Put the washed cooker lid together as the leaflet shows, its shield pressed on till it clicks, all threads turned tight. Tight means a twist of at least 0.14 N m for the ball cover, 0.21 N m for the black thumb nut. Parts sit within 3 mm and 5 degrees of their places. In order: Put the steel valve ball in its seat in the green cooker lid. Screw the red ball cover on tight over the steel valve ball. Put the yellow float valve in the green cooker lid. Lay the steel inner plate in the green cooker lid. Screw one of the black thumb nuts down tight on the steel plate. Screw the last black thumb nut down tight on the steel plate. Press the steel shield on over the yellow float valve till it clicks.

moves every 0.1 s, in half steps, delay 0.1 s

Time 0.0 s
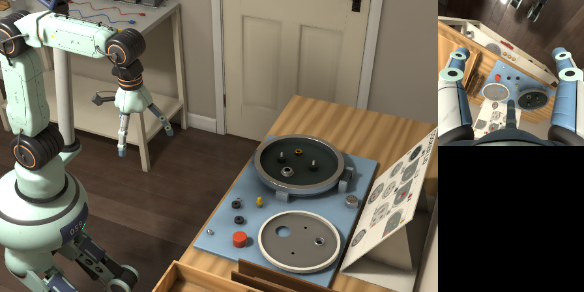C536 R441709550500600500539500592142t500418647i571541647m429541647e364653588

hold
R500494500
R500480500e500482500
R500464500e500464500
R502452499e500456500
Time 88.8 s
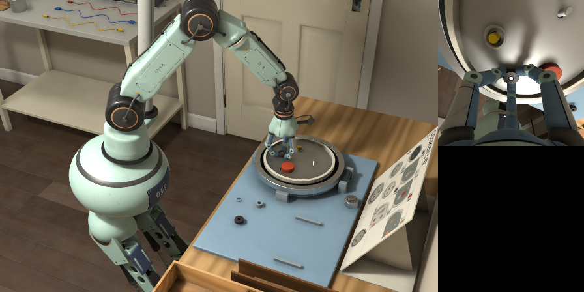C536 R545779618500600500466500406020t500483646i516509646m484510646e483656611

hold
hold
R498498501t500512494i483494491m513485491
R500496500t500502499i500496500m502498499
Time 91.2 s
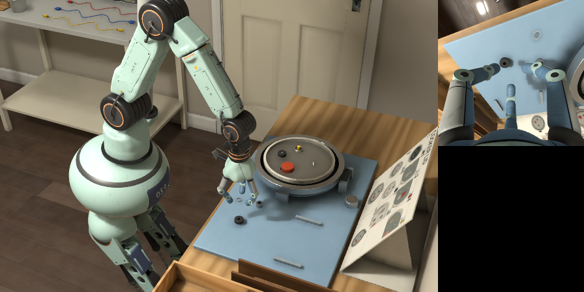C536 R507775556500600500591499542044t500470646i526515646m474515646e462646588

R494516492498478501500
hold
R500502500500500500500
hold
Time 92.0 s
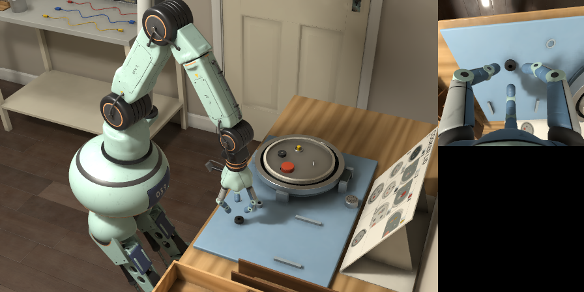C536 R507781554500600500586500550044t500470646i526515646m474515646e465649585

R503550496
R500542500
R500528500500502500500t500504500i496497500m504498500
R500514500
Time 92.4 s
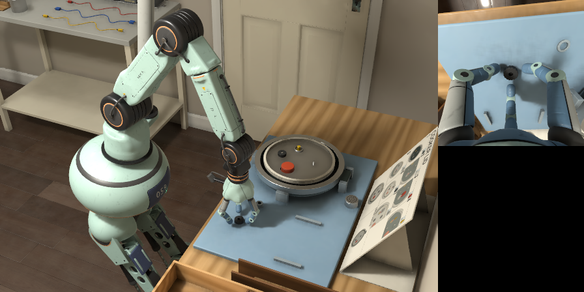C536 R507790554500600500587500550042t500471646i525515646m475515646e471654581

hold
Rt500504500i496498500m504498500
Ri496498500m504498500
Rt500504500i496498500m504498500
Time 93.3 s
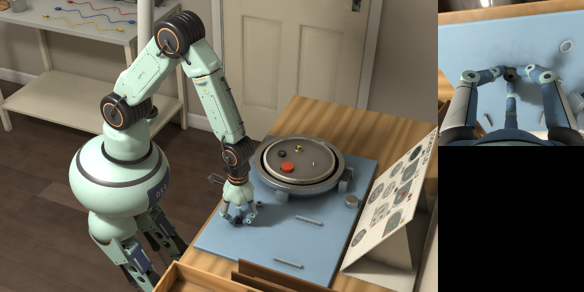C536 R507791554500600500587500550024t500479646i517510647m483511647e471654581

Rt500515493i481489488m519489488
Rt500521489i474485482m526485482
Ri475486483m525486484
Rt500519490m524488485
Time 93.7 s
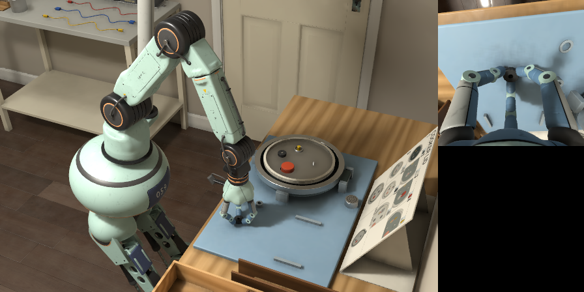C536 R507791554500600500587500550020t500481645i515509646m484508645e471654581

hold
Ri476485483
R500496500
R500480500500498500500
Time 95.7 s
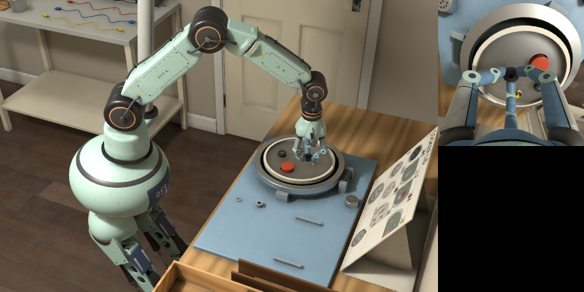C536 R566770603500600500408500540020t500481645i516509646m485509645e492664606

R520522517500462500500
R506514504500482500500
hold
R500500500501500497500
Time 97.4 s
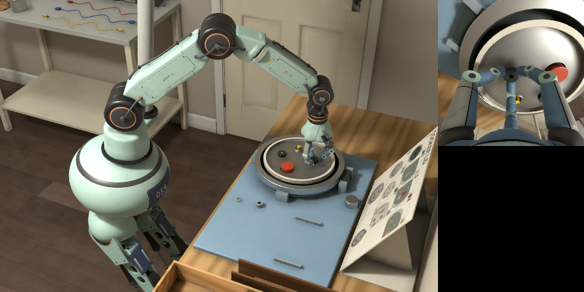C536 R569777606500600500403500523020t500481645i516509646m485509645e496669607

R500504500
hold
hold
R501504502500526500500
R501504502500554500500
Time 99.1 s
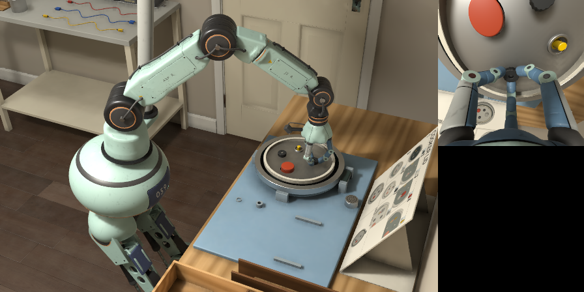C536 R569777606500600500575500566020t500481645i516509646m485509645e496669607

R500506500500606500500
R500504500500604500500
R500504500501604502500
R500506500500606500500
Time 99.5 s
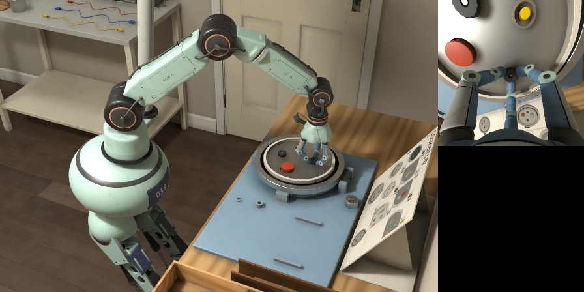C536 R569778606500600500600500494020t500481645i516509646m485509645e496669607

R500504500500606500500
R500504500500604500500
R500506500500604500500
R498504501500606500500
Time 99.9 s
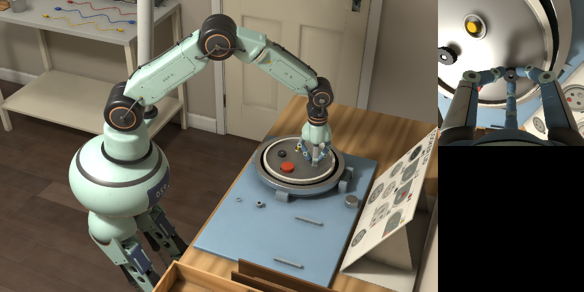C536 R569778606500600500567500426020t500481645i516509646m485509645e496669607

R500504500500606500500
R500506500500604500500
R500504500500604500500
R500504500501606502500
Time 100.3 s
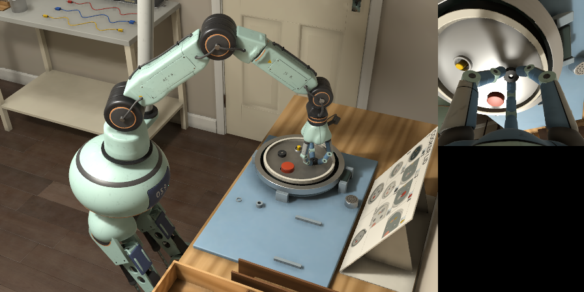C536 R569778606501600500495500400020t500481645i516509646m485509645e496669607

R500506500501606502500
R500506500500606500500
R500504500500604500500t501518490i474487482
R500504500500602500500
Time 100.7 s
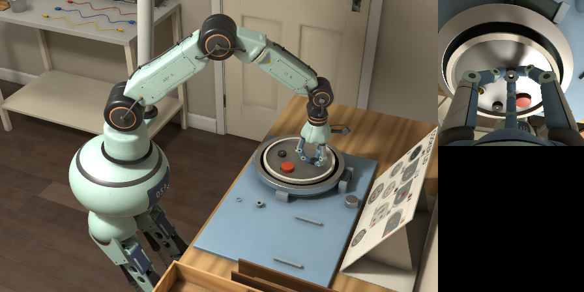C536 R569778606500600500427500432020t500481645i516509646m485509645e496669607

R500506500500584500500
R500504500500558500500t501514493i480489488m518491490
R500504500501524502500t500505498i493496497m506497497
R500504500501490502500t500499500i501500500m499500500
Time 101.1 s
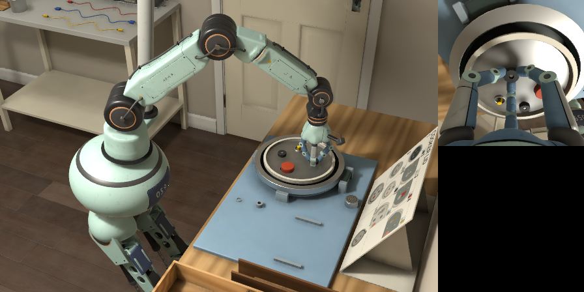C536 R569778606501600500402501479020t500482645i516509645m485509645e496669607

R500504500500448500500t500497500i502501500m498501500
R500504500500416500500
R500504500500400500500
R500502500500398500500t500501500m500501500
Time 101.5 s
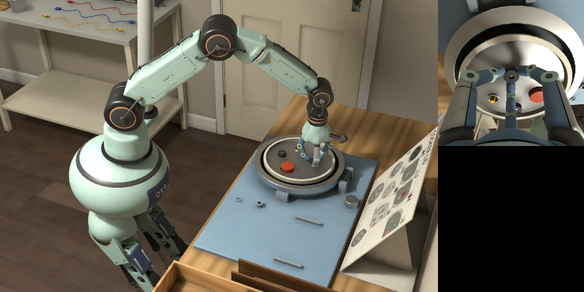C536 R569778606500600500421500438026t500479645i519511646m482510646e496670607

R500500500500398500500t500501500
R500500500500398500500
R499500498500396500500
R500500500500398500500
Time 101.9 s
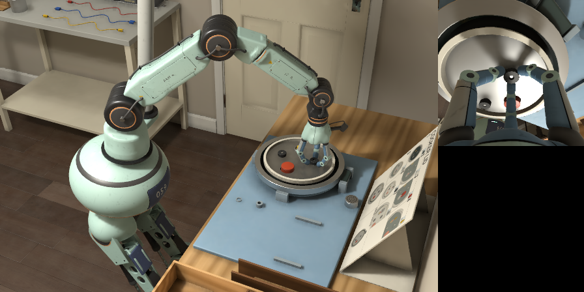C536 R569778606500600500486500401026t500479645i519511646m482511646e496670607

R500500500500398500500
R500500500500398500500
R502500499500396500500
R500500500500398500500
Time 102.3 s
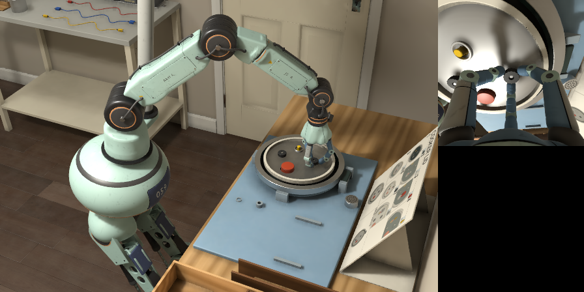C536 R569778606500600500559500419026t500479645i519511646m482511646e496670607

R500500500500396500500
R500500500500398500500
R500500500500398500500
R500500500501398502500
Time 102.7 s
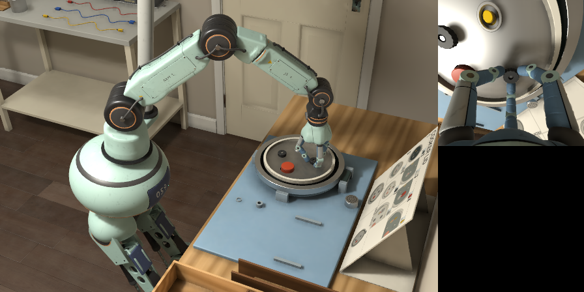C536 R569778606500600500599500483026t500479645i519511646m482511646e496669607

R500500500501398502500
R500500500500398500500
R500500500500396500500
R500500500500396500500
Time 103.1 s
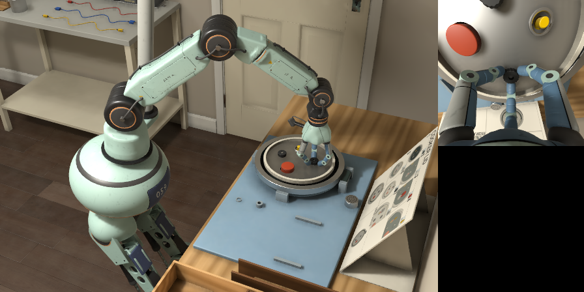C536 R569778606500600500582500557026t500479645i519511646m482511646e496669607

R500502500500398500500
R500500500500398500500
R500500500500396500500
R500500500500398500500
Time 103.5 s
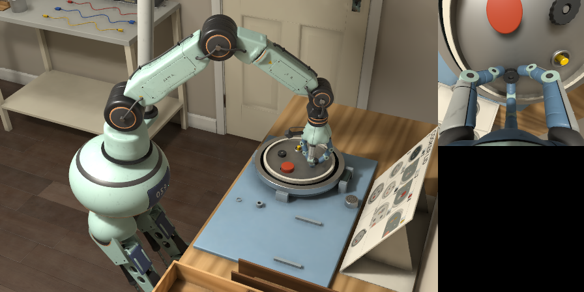C536 R569778606500600500519500598026t500479645i519511646m482511646e496669607

R500500500500398500500
R500500500500398500500
R500500500500398500500
R500500500500398500500
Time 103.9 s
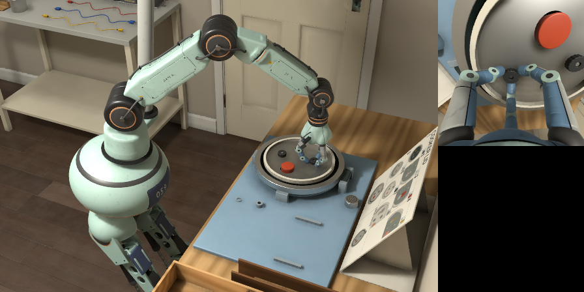C536 R569778606500600500445500584026t500479645i519511646m482511646e496670607

R500500500500410500500
R500500500500422500500t500497502i497499501m503498501
R500500500500442500500
R500500500500464500500m499501500
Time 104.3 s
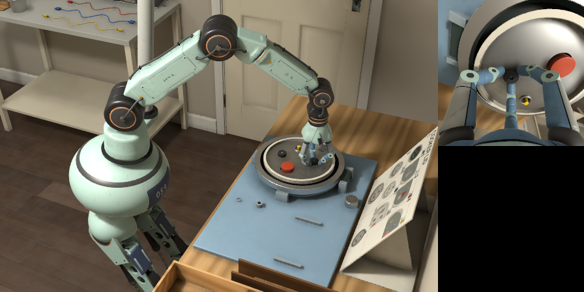C536 R569778606500600500406500535026t500478646i518510646m482511647e496670607

R500500500500482500500t500503499i496498498m505497498
Rt500512495i487491492m515492492
Rt500519491i478486486m524486486
Rt500519490i476485483m526485483
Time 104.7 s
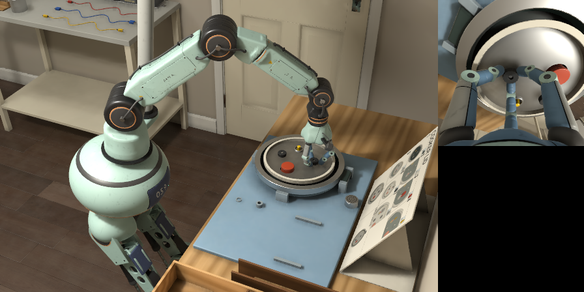C536 R569778606500600500403500524021t500480645i515510646m484509646e496670607

R502500499500504500500
R502500499500526500500m524486484
R502498499499552498500t500517491i477486484m523485484
R502498499499578498500
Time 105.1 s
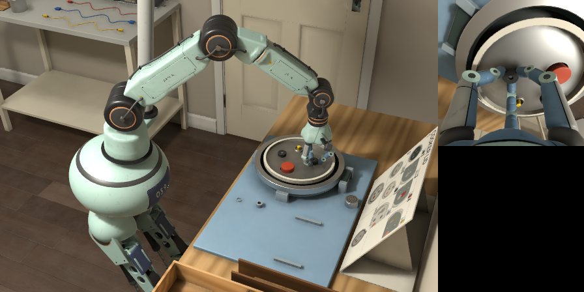C536 R569778606500600500407500536020t500481645i515510645m485510646e496670607

R502498499500596500500
R502498499500606500500
R502500499500606500500
R501498497500604500500
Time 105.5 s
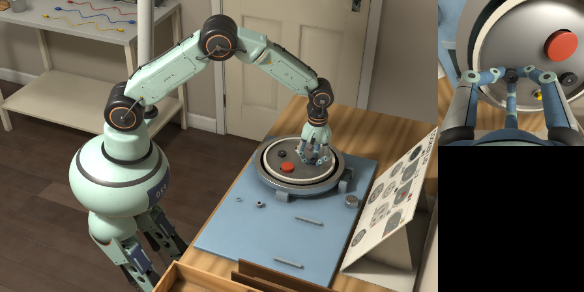C536 R569778606500600500452500588020t500481645i515510645m485509646e496670607

R499498498500606500500
R499500498500604500500
R499498498500604500500
R499498498500604500500
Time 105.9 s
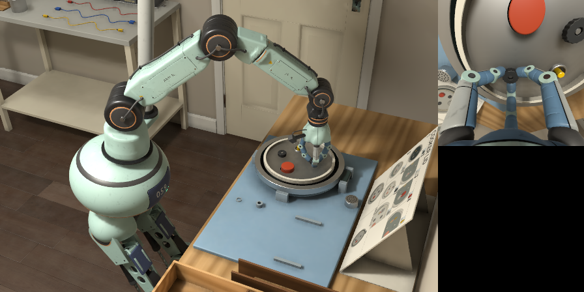C536 R569779606500600500527500596020t500481645i515510645m485509646e496670607

R499498498500604500500
R499498498500604500500
R499498498500604500500
R497498499500604500500
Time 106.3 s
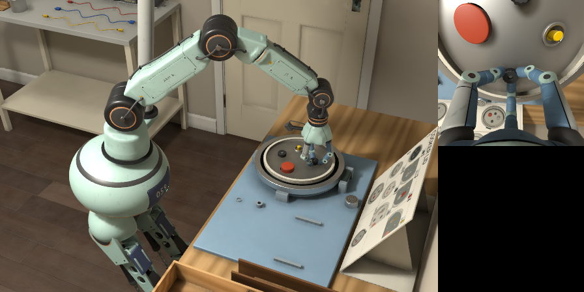C536 R570779606500600500587500549020t500481645i515510645m485509646e496670607

R497498499500604500500
R498500501500604500500
R498498501501604502500
R498498501501602502500
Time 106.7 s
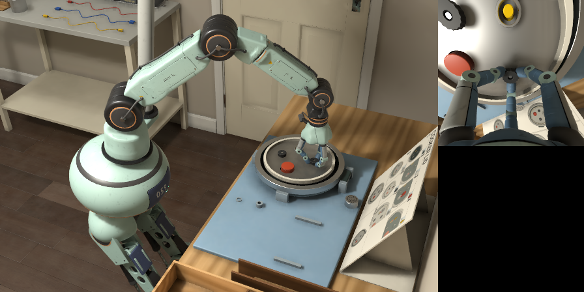C536 R570779606500600500596500473020t500481645i515510645m485509646e496670607

R498500501500604500500
R498498501500604500500
R498498501500602500500
R499498503500604500500
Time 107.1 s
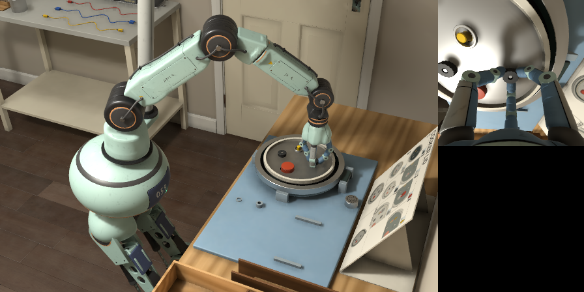C536 R569779605500600500550500413020t500481645i515510645m485509646e496670607

R499498503500602500500
R499498503500604500500
R501498502500604500500
R501498502499604498500
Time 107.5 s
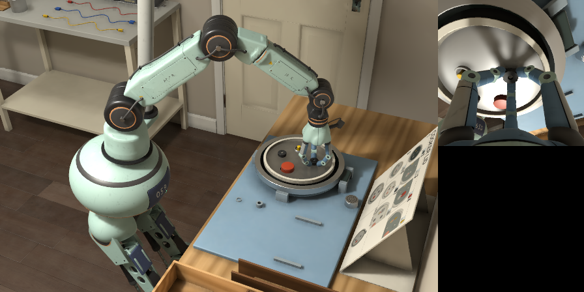C536 R569779605500600500475500403020t500481645i515510645m485509646e496670607

R501498502499604498500
R501498502500604500500i477486485m523484484
R501498502500598500500
R501498502500582500500
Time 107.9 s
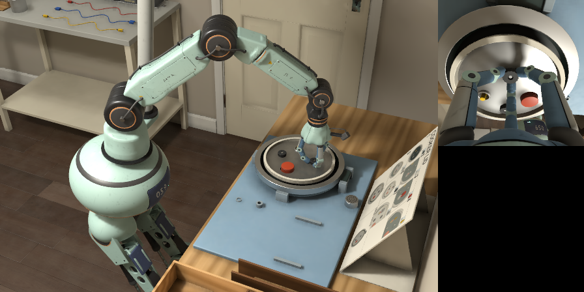C536 R569779606500600500415500448020t500481645i515510645m485509646e496670607

R503498501500558500500t500513494i482489490m518488489
R503498501500524500500t500505498i493496497m506496497
R503498501499488498500t500499500i501500500m499500500
R502500499499446498500t500497500i502501500m498501500
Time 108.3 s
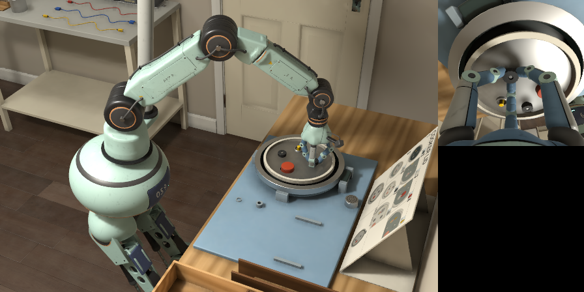C536 R569779606500600500402500478021t500481645i515510646m484510646e496670607

R500500500500414500500
R500500500500400500500
R500500500500396500500i500499499
R500500500500396500500t500501500
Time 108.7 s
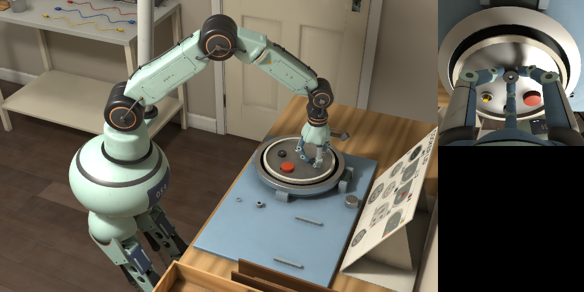C536 R569779606500600500434500425026t500478645i517511646m482510646e496669607

R500500500500398500500
R500500500500398500500
R500500500501398502500t500501500
R500500500501398502500
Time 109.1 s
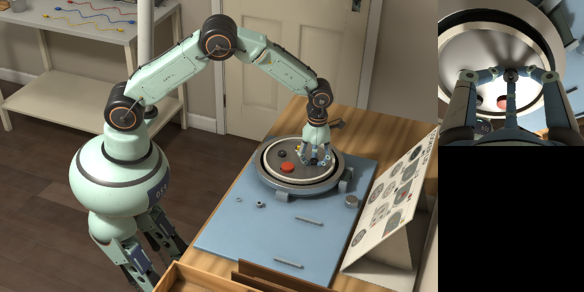C536 R569779606500600500505500400026t500479645i517512645m482511646e496670607

R500500500500396500500
R500500500500398500500
R500500500500398500500
R500500500500398500500
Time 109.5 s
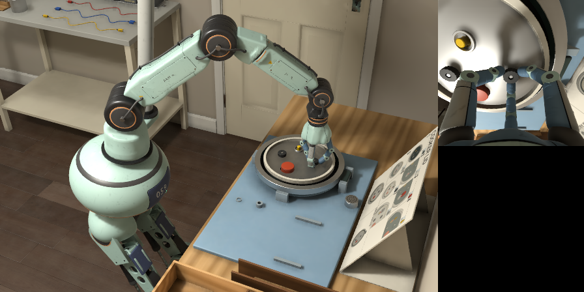C536 R569779606500600500573500432026t500479645i517512645m482511646e496670607

R500500500500398500500
R500502500500398500500
R500500500500398500500
R500500500500398500500
